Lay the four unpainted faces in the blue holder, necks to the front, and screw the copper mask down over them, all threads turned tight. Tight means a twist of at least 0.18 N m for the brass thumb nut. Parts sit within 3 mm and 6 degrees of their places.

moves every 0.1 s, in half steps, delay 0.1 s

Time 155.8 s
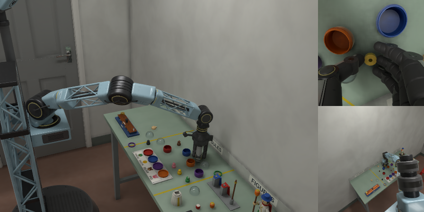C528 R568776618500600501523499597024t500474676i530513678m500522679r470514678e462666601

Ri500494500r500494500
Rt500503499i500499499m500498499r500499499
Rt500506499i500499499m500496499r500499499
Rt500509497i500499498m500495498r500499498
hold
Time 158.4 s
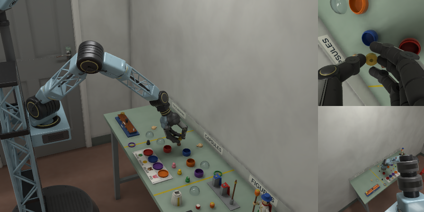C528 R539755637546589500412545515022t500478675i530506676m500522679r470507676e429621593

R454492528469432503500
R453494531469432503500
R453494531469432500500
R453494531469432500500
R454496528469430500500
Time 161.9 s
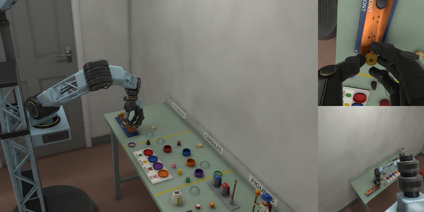C528 R470761681500600501582499557022t500478675i530506676m500522679r470507676e438638583

R503522501
R500514500
R500510500t500505499m500490497
R500512500
hold
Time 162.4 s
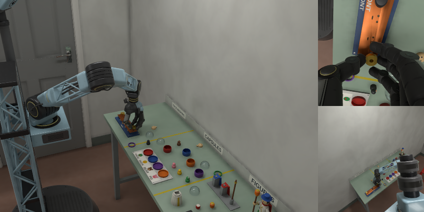C528 R471765681500600501582499557021t500478675i530506676m500522678r470507676e441640584

hold
hold
R500506500
R500510500
R500510500
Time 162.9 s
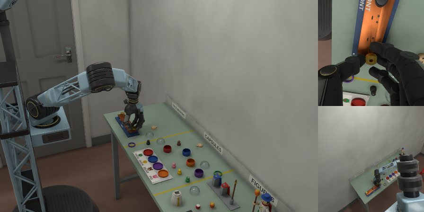C528 R471767681500600501582499557022t500477676i530506676m500522678r470507676e441641584

R501508497499504498500
R501508497499528498500
R502506499498554501500
R500504500498572501500
R500504500500582500500
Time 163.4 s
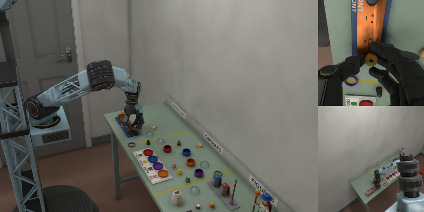C528 R471768681501600501592499540021t500477676i530506676m500521678r470507676e441639586

R500504500499588498500
R500504500498588501500
R500504500498588501500
R502502499499592498500
R501502502499594498500e482458551
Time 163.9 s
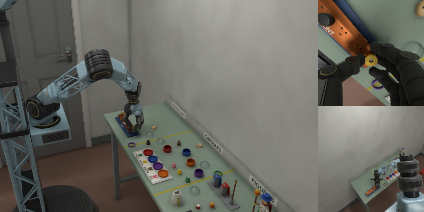C528 R471768681500600500593500463021t500477676i530506676m500521678r470507676e438629595

R501502502498594501500
R503502501498596501500
R503502501500596500500
R501502502499596498500
R503502501498596501500
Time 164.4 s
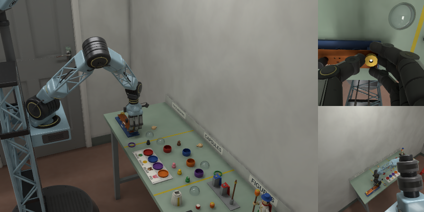C528 R471768682500600499531499405021t500477676i530506676m500521678r470507676e433619607

R503502501498596501500
R503502501500596500500
R503502501499596498500e479472553
R503502501499598498500
R503500501499598498500
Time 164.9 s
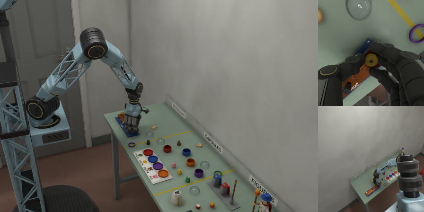C528 R471768682499600500446499416021t500477676i530506676m500522678r470507676e429612619

R503500501500596500500
R503502501500596500500
R504502500500596500500
R502500499497596499500m500491497
R502500499497596499500
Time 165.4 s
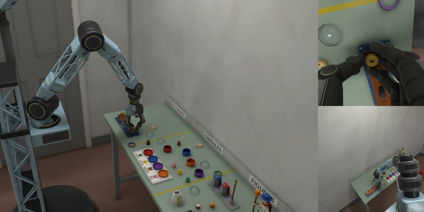C528 R471768681499600501401499489022t500478676i530506676m500523678r470507676e424607631

R503500501499596498500m500490497
R502500499500596500500m500489497
R503500501500594500500
R503500501499592498500e483490548
R503500501499588498500
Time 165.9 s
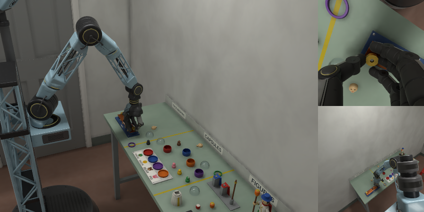C528 R471768681499600501428498570022t500478676i530506676m500523678r470507676e420604641

R503500501499586498500
R503500498499584498500t500504499m500492498
R503500498500578500500t500501499m500497499
R503500501500566500500t500499500m500501500
R504500500500540500500i500501500r500501500
